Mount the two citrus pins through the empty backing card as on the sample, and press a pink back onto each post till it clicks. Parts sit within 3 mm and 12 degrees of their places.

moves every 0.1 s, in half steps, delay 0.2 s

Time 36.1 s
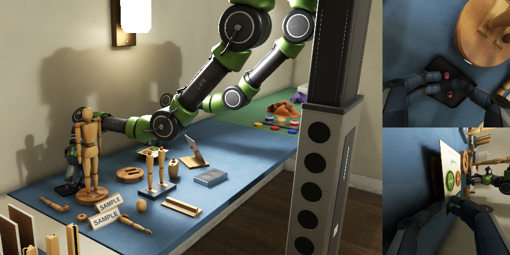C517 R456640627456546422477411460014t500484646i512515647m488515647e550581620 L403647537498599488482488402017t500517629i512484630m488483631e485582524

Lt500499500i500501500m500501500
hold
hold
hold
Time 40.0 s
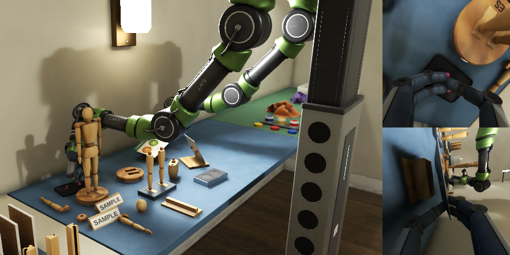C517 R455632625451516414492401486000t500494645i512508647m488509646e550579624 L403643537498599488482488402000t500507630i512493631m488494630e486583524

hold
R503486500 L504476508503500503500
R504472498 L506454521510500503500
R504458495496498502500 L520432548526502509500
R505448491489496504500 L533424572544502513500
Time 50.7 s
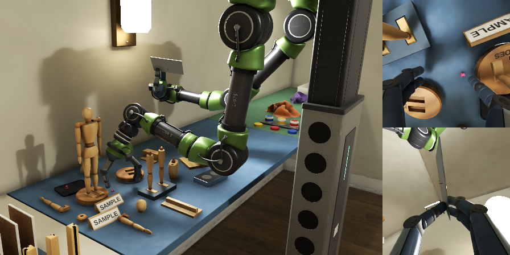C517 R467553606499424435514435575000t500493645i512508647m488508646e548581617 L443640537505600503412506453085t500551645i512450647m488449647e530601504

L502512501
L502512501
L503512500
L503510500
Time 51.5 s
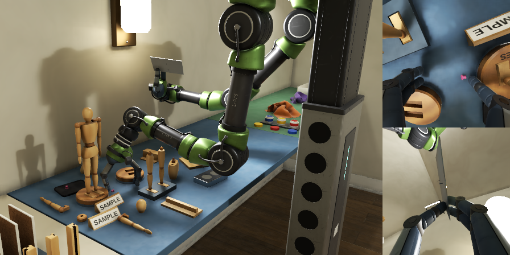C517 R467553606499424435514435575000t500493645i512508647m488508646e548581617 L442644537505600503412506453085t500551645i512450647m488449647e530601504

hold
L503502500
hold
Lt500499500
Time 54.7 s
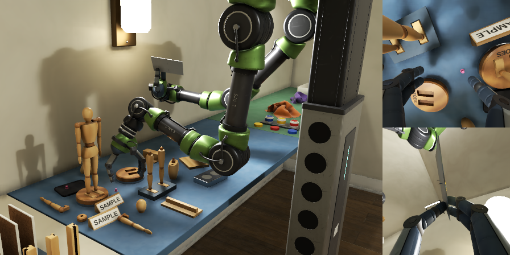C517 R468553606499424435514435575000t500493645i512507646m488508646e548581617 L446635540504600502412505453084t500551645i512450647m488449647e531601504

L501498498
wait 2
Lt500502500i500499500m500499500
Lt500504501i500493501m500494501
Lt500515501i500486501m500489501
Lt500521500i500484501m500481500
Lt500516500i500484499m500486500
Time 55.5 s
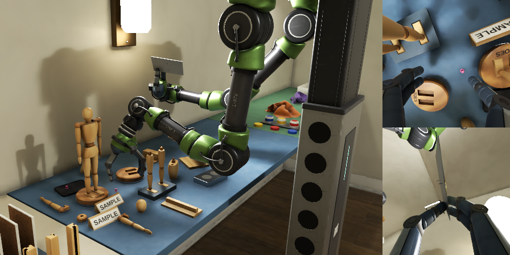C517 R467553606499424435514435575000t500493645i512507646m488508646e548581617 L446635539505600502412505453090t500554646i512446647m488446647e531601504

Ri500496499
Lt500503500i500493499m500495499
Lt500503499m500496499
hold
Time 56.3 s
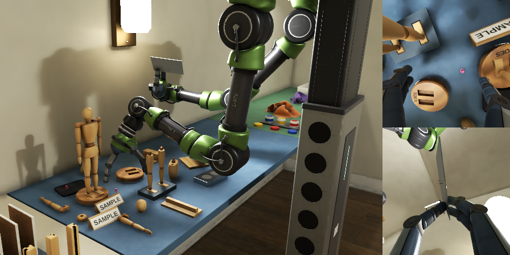C517 R467553606499424435514435575000t500493645i512508647m488508646e548581617 L446635539504600502412505453116t500567646i512434647m488435647e531601504

L491500498498500506500t500488500i500511500m500511500
L490502497t500489500i500511500m500511500
L491502495498500506500t500489500i500511500m500511500
L490502497498500506500t500489495i500511498m500511496
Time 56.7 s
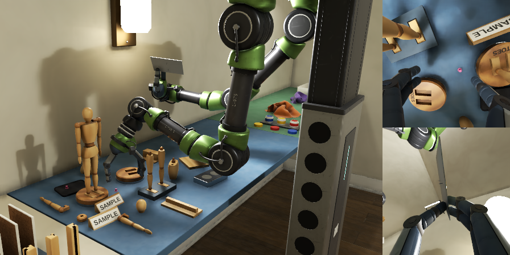C517 R467553606499424435514435575000t500493645i512508647m488508646e548581617 L444635539502600501412502453089t500553646i512447647m488447647e531601504

L488502495496500507500t500488491i500511493m500511492
L488502495496500507500t500487485i500512488m500513486
L488502495496500507500t500488488i500512486m500512487
L488502495496500507500t500489492i500511490m500511491
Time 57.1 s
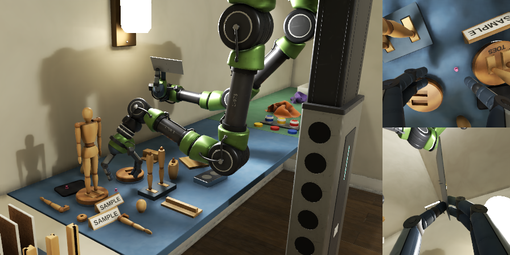C517 R467553606499424435514435575000t500493645i512508647m488508646e548581617 L442636538498600499412498453059t500538637i512461641m488463639e531601504

L488502495496500507500t500489497i500511495m500510497
L488502495495500506500t500490499i500510498m500510499
L490502497496500505500t500488500i500513500m500512500
L490502497498500506500t500499499i500502499m500501499
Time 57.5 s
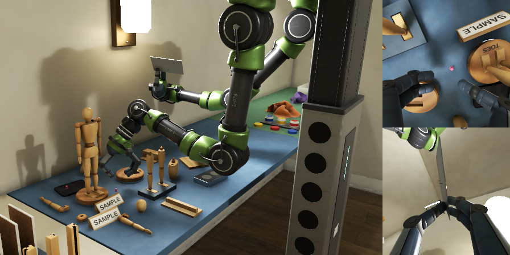C517 R467553606499424435514435575000t500493645i512508647m488508646e548581617 L440636538495600497412494453033t500525630i512475631m488476631e531601504

L491502498498500506500t500499499i500501499m500501499
L493500496498500506500t500499500i500502500m500501500
L494500498498500506500t500497500i500503500
L494500498m500502500
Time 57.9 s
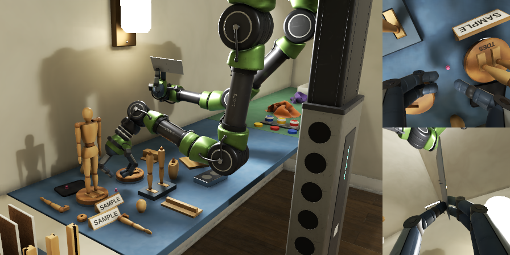C517 R467553606499424435514435575000t500493645i512508647m488508646e548581617 L438637537492600496412491453024t500521629i512479630m488480630e530601504

L494504498497500503500t500497500i500503500m500503500
L497508497t500499500i500501500m500501500
L498514499
L503518500t500499500i500501500
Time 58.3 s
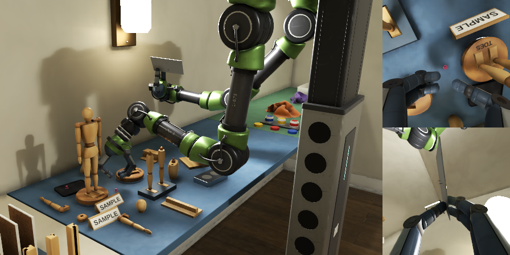C517 R468553606499424435514435575000t500493645i512508647m488508646e548581617 L437638537490599494413489453018t500518629i512483631m488483630e530601504

L503520500m500501500
L503520500
L503520500
L503520500i500502500m500502500
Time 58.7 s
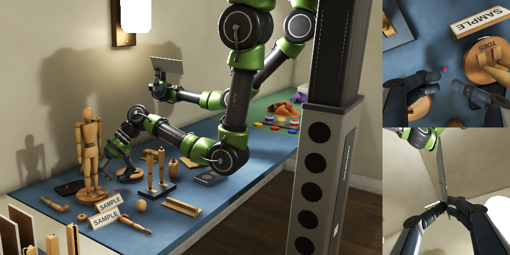C517 R467553606499424435514435575000t500493645i512508647m488508646e548581617 L437641537490599494413488453017t500517629i512483630m488483630e531601504

L503520500t500499500i500501500m500501500
L503518500
Ri500495497 L501518498m500501500
L501516498
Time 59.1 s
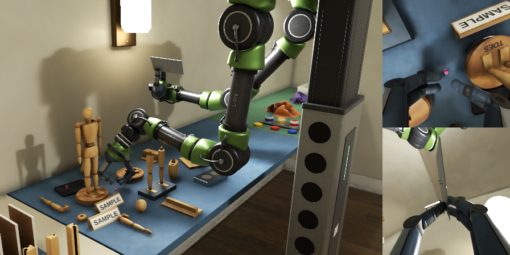C517 R467553606499424435514435575000t500493645i512508647m488508646e548581617 L437644537490599494413488453015t500516629i512485630m488484630e531602504

L501514498
L503512500
L503508500
hold
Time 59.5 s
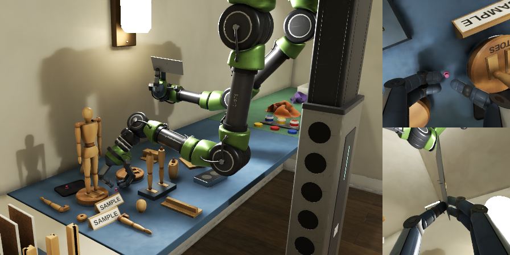C517 R467553606499424435514435575000t500493645i512507646m488508646e548581617 L437647537490599494413488453014t500516629i512485630m488485630e531602504

hold
L500500500
hold
hold
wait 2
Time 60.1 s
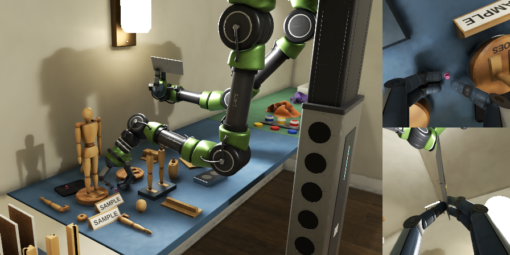C517 R467553606499424435514435575000t500493645i512507646m488508646e548581617 L436648537490599494413488453014t500516629i512485630m488485630e531602504

L503498500
hold
hold
hold
L503498497
L503496497
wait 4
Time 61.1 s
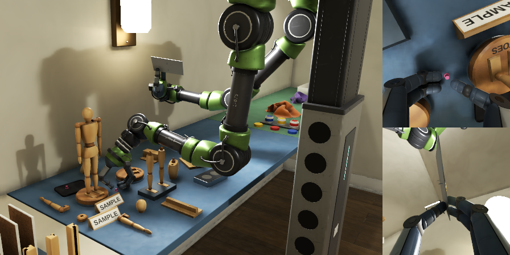C517 R467553606499424435514435575000t500493645i512507646m488508646e548581617 L437647536490599494413488453014t500516629i512485630m488485630e532602503

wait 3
Lt500496500i500505500m500505500
hold
Lt500496500i500505500m500505500
Lt500496500i500505500m500505500
Lt500496500i500505500m500505500
Lt500496500i500505500m500505500
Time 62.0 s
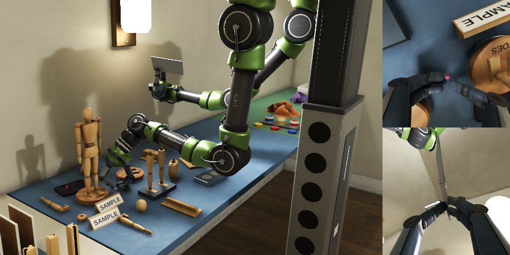C517 R467553606499424435514435575000t500493645i512507646m488508646e548581617 L437647537490599494413488453005t500512629i512489631m488490630e532602503

Lt500496500i500504500m500504500
Lt500499500i500501500m500501500
Lt500499500i500501500m500501500
hold
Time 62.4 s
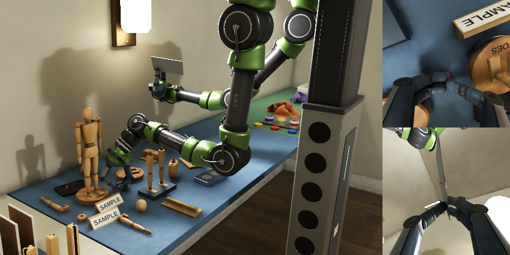C517 R467553606499424435514435575000t500493645i512507646m488508646e548581617 L437647537490599494413488453000t500507629i512494631m488495631e532602503

hold
Ri500496499
hold
L503494500t500499500
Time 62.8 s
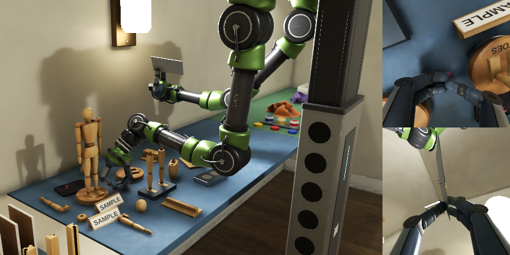C517 R467553606499424435514435575000t500493645i512507646m488508646e548581617 L437647537490599494413488453000t500507629i512495631m488495631e532602503

L501486498
L501476498
L501474498i500501499
L503480500m500501499
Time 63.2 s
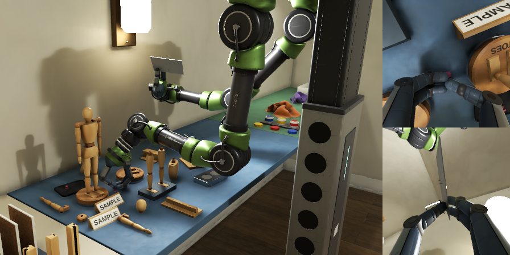C517 R467553606499424435514435575000t500493645i512508647m488508646e548581617 L437646536490599494413488453000t500507629i512495631m488495631e532602503

hold
Li500501500
Lm500501500
hold
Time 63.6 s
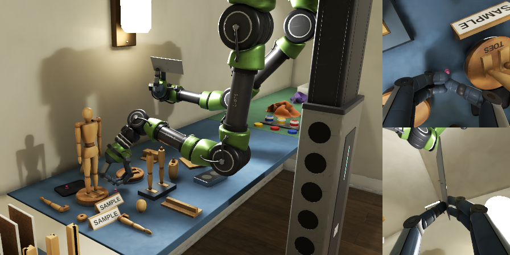C517 R467553606499424435514435575000t500493645i512508647m488508646e548581617 L437644536490599494413488453000t500506629i512495631m488496631e531602504

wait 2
L499500494i500500499m500500499
L499500492t500504500i500496500m500496500
L499502492t500508500i500491500m500491500
L499502494t500509500i500490500m500490500
L500506497
L501510498
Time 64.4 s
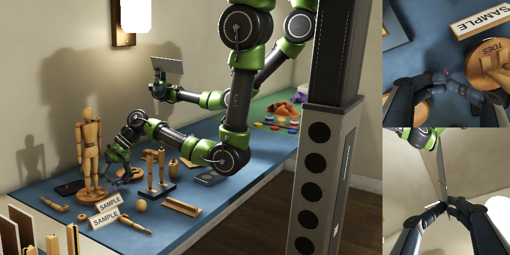C517 R467553606499424435514435575000t500493645i512508647m488508646e548581617 L436644535490599494413488453004t500511629i512490630m488491630e532602503

L501512498
L503512500
L503512500
L502512501
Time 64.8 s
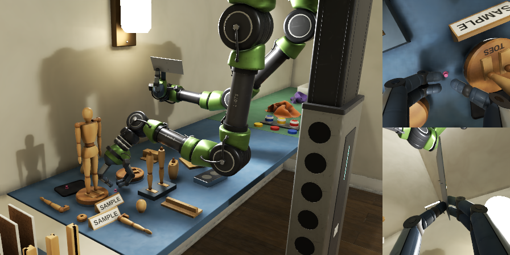C517 R467553606499424435514435575000t500493645i512508647m488508646e548581617 L436646535490599494413488453014t500516629i512485630m488485630e532602503

hold
hold
hold
L501498498
